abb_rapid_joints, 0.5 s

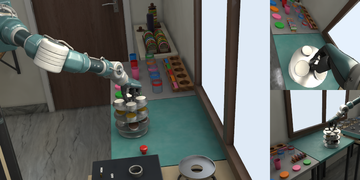R joints 71 67 -104 98 68 -23 21, 523 -264 972, -3 8 -100, 92 39 0, 8, tips 14 30 124, 15 62 125, 6 45 62, -10 43 56, -22 42 51. Torso joints 884. Base. Camera 125 -1631 1745, 26 85 -46, 94 -34 -9
MoveAbsJ [71.1,67.3,-104.1,97.9,67.5,-23.3,21.1], vmax, fine, tool0;
g_MoveTo 8.3;
Set_thumb [14.4,30.2,123.9];
Set_index [15.2,61.8,125.5];
Set_middle [6.4,45.0,62.2];
Set_ring [-10.0,43.1,55.7];
Set_little [-21.8,41.5,50.8];
Set_torso [883.6];
Set_base [0.0,0.0,0.0];

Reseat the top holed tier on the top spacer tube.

MoveAbsJ [71.3,67.4,-103.9,98.4,67.1,-23.7,21.6], vmax, fine, tool0;
g_MoveTo 0.0;
Set_thumb [19.4,61.2,109.9];
Set_index [21.3,29.7,109.4];
Set_middle [6.4,45.1,62.3];
Set_ring [-10.1,43.4,55.6];
Set_little [-21.4,41.5,50.8];
Set_base [0.1,-0.1,0.0];
